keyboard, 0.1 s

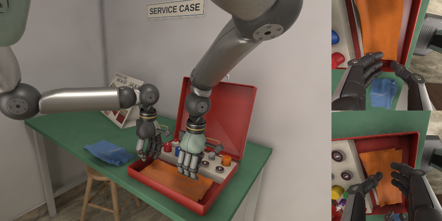R 99 404 588, 0 100 0, -60 0 -80, 18, tips 0 -19 145, 23 17 146, 0 17 146, -23 17 146. L -57 402 679, -1 100 1, -61 0 -79, 18, tips 0 18 145, 23 -17 146, 0 -17 146, -23 -17 147. Base. Camera 481, 1 31 95, 100 -2 0

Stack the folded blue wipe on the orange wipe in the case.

R> a14 r1 s2 z16 thumb 0 -2 0 index 0 2 0 middle 0 2 0 ring 0 2 0 L> a11 r1 w1 z15 thumb 0 2 0 index 0 -2 0 middle 0 -2 0 ring 0 -2 0
